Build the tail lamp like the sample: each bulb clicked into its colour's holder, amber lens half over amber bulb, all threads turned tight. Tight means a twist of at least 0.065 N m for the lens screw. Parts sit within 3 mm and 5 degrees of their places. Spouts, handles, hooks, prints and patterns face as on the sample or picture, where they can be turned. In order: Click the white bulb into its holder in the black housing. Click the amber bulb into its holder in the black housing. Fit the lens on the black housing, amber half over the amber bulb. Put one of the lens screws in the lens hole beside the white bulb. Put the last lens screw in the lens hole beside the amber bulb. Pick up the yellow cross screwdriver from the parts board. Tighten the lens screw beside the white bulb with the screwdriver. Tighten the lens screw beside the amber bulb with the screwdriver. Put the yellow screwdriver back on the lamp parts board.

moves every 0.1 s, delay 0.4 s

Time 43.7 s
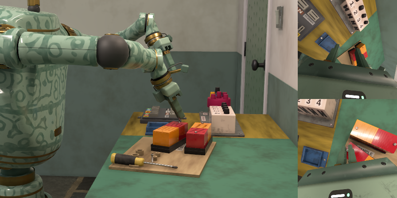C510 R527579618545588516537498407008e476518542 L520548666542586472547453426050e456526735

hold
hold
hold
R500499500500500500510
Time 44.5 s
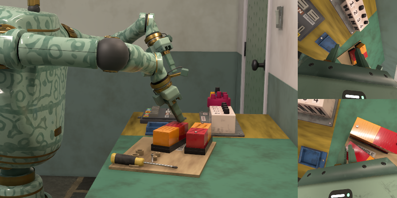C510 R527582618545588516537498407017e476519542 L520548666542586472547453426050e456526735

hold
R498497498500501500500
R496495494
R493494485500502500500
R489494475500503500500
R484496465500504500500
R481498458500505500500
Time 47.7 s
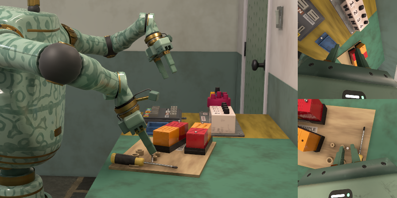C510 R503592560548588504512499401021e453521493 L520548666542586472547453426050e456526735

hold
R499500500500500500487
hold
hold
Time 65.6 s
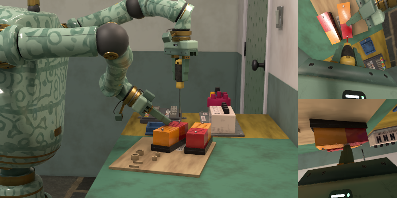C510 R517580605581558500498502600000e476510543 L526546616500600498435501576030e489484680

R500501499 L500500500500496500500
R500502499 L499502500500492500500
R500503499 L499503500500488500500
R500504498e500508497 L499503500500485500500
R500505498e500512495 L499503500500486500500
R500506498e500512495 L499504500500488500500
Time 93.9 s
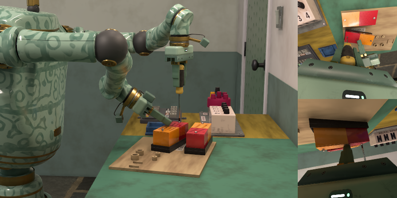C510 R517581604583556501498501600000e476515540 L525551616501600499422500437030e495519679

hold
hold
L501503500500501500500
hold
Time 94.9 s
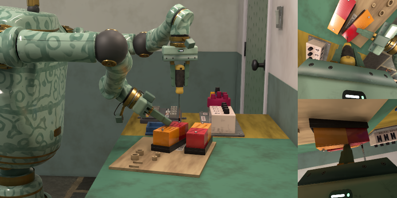C510 R517581604583556501498501600000e476515540 L525550616500600499400500491030e495520679

L501500500500441500500
L501500500500441500500
L500500499499442500500
L500500499499442500500
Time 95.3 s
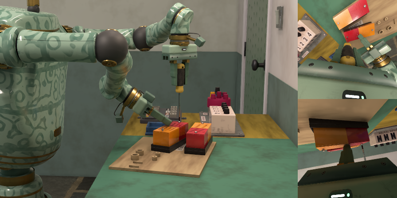C510 R517581604583556501498501600000e476515540 L525550616501600499429499430030e495512681

L501500500500441500500
L501499500500441500500
L501499499499442500500
L501500499499442500500
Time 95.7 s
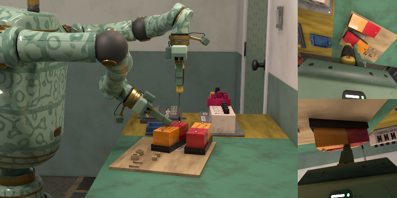C510 R517581604583556501498501600000e476515540 L525550616501600499522498402030e494503682

L501500500500442501500
L501500500500441501500
L501500500500442500500
L501500500500442500500
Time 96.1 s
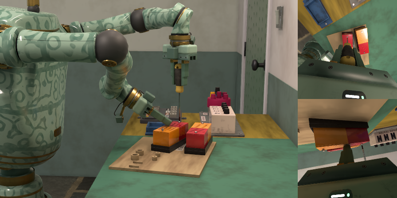C510 R517581604583556501498501600000e476515540 L525550615501600499590498456030e492495682

L500499500499442500500
L501499500499442500500
L501500500500442500500e496490496
L501500501500442500500e499497499
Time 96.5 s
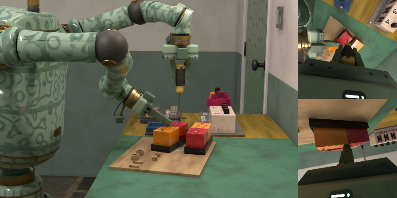C510 R517581604583556501498501600000e476515540 L525550615501600499595500532030e490487679

L501500501500442500500e500500500
L501501500500446501500e500501500
L501504500499466501500
L501507500500488500500
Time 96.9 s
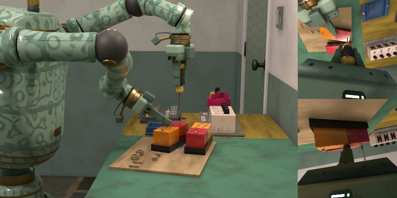C510 R517581604583556501498501600000e476515540 L525550615501600499534501594030e488482678

L500505500
hold
hold
L501504500500524501500
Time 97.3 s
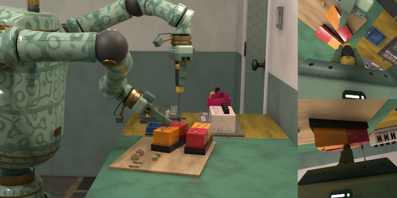C510 R517581604583556501498501600000e476515540 L526551616500600499471501596030e488482678

L500504500500547500500
L500504500500554500500
L501504500500556501500
L501504499500556501500
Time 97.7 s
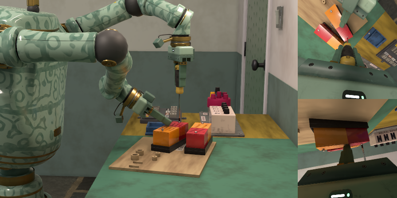C510 R517581604583556501498501600000e476515540 L525551615501600499476501597030e489484678

L501504499500556501500
L500504500500556500500
L500504500499551500500
L501504500499533501500
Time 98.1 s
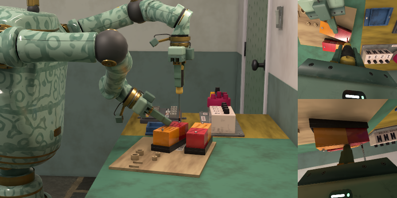C510 R517581604583556501498501600000e476515540 L525551615501600499554500584030e491492681

L501504500500513501500
hold
hold
L501504500500524501500
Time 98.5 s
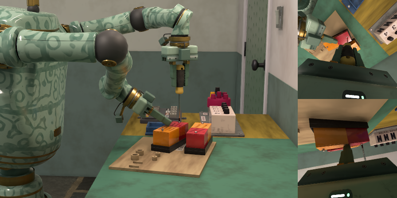C510 R517581604583556501498501600000e476515540 L525551616501600499597499524030e493498682

L501504500500547501500
L500504500500555500500
L500504500500555500500
L500504500500556501500
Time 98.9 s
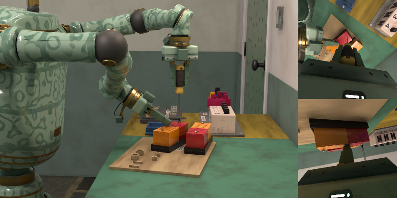C510 R517581604583556501498501600000e476515540 L525551616501600499600499506030e493500682

L501504500500556501500
L501504500500556501500
L501504500500552500500
L501504500500533500500
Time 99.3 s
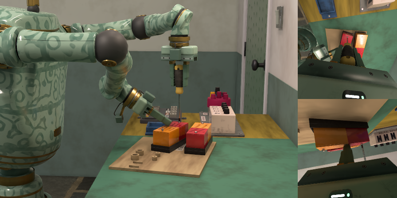C510 R517581604583556501498501600000e476515540 L525551616501600499579499439030e495507682

L501504500500513500500
hold
hold
L501504500500518501500
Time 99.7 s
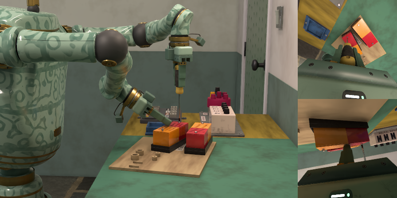C510 R517581604583556501498501600000e476515540 L525551616501600499515499401030e495513681

L501504500500536501500
L501504500500542501500
L501504501500543500500
L501504501500544500500
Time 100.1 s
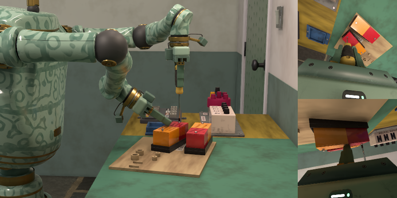C510 R517581604583556501498501600000e476515540 L525551616501600499500499400030e495514680

L501504500500540501500e500506498
L501504500500525501500
L501504500500510500500
hold
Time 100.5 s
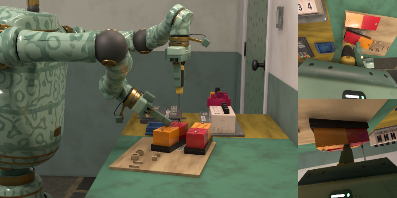C510 R517581604583556501498501600000e476515540 L525551616501600499441500419030e495520679

hold
L502504500500515501500e500502500
L502504500500529501500e500502500
L501504500500533500500e500501501
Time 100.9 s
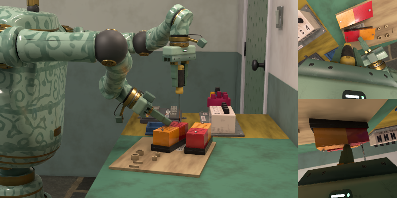C510 R517581604583556501498501600000e476515540 L525551616501600499425500434030e495519679

L501504500500531500500
L501504500500520500500
hold
hold
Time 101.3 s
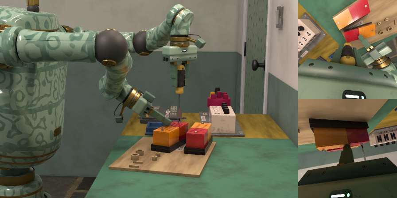C510 R517581604583556501498501600000e476515540 L525551616500600499410500456030e495519679

L501500500
L501496500
L501490500500496500500
L500483498499487500500
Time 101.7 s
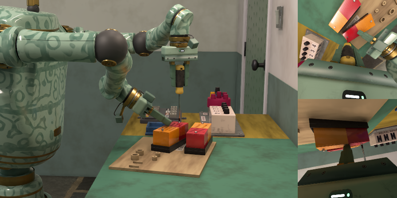C510 R517581604583556501498501600000e476515540 L525551616501600499403501477030e495520679

L498483496499473500500
L498487494500460500500
L497489493500454501500
L496490492499450500500
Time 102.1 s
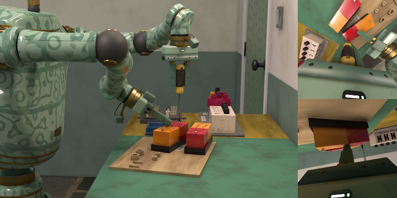C510 R517581604583556501498501600000e476515540 L525547616501600498405500468030e495516679

L496493491499449500500
L496496489499448500500
L495498488500448500500
L494499488500448501500
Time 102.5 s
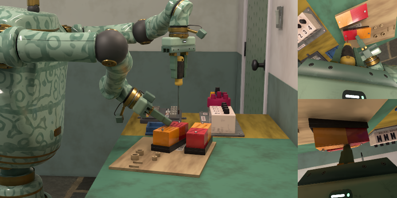C510 R517581604583556501498501600000e476515540 L524542613500600499438499421030e495504678

L495500488499448501500
L495500488499448500500
L494500488500448500500
L494500487500448500500
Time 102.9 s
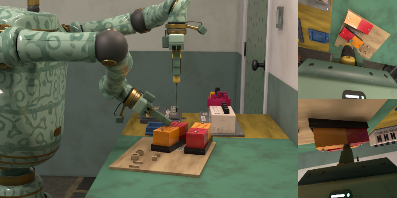C510 R517581604583556501498501600000e476515540 L521541608501600499513499401030e493495675

L495500487500449500500
L495500488499448501500
L495500488499448501500
L494500488500449500500
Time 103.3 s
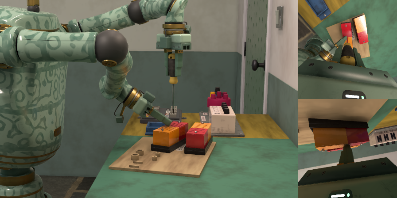C510 R517581604583556501498501600000e476515540 L518541603501600499580499440030e491486670

L494500487500449500500e493488486
L495500488500448500500e498498490
L495500488500448500500e500502491
L495500487499448500500e499500489
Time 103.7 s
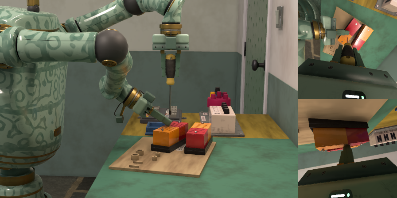C510 R517581604583556501498501600000e476515540 L516541597500600498599500515030e487478664

L495501488499449500500e499500491
L495502489499448500500e500502492
L497505492499448500500e501503493
L498509495500448501500e502505495
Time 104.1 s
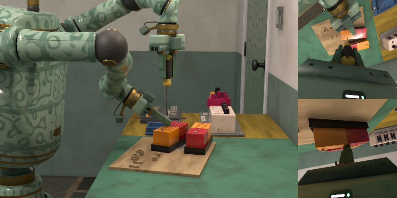C510 R517581604583556501498501600000e476515540 L513541592501600499559501581030e486478659

L500511498500450501500e501503497
L500511500499455500500
L500508500499467500500
L500505500500479500500
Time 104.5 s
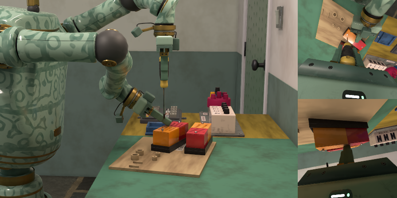C510 R517581604583556501498501600000e476515540 L511542588501600498484502599030e486479656

L501502500500489500500
hold
hold
hold
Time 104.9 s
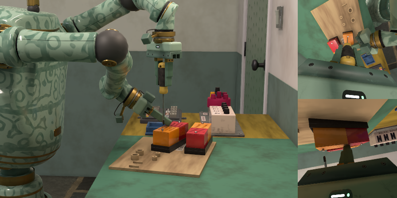C510 R517581604583556501498501600000e476515540 L511547587500600498429502571030e485477655

hold
L501501500500495500500
L500502501501490500500
L500503501501486501500
L500504501500484501500
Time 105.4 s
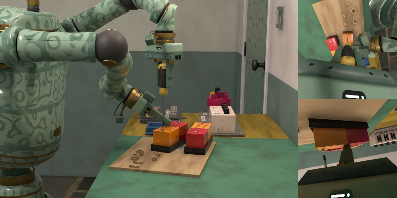C510 R517581604583556501498501600000e476515540 L511547587500600498427502569030e485477655

L500505501500488500500
L500505501500493500500
L501505500
L501505500
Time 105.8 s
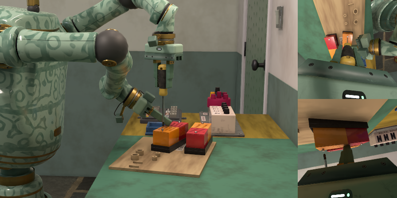C510 R517581604583556501498501600000e476515540 L511548588500600499417500556030e484476654

hold
hold
L501503500501523500500
L501504500500547500500
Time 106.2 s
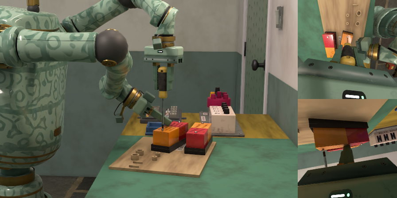C510 R517581604583556501498501600000e476515540 L510550588499600498412500548030e484476654

L501503501500557500500
L501503500500557500500
L501503500500557500500
L501503500500557500500
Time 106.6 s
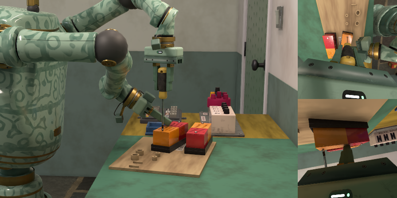C510 R517581604583556501498501600000e476515540 L510550587500600499426501568030e486480655

L501503500500558500500
L501503500501557500500
L501503500501557500500
L501503500500557500500
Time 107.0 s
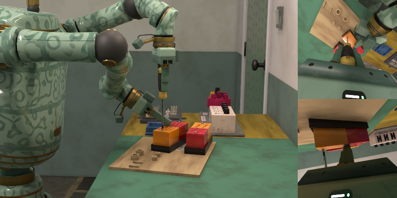C510 R517581604583556501498501600000e476515540 L510550588500600498513502599030e491489659

L501503500500558500500
L501503500500558500500
L501503500500557500500
L501503500500557500500
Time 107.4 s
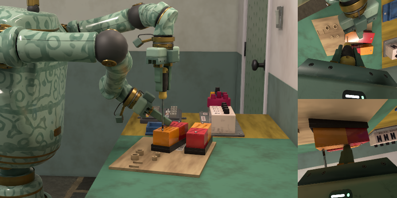C510 R517581604583556501498501600000e476515540 L510550587500600499577501563030e494497659

L500503500500558500500
L500503500500557500500
L501503500500557500500
L501503501500558500500
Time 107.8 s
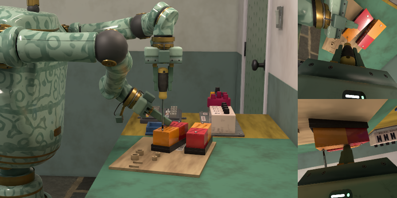C510 R517581604583556501498501600000e476515540 L510550588499600498599500483030e495506659

L501503501500558500500e500523495
L501503500500558500500e499518495
L501503500501557500500e499509498
L501503501500557500500e500504500
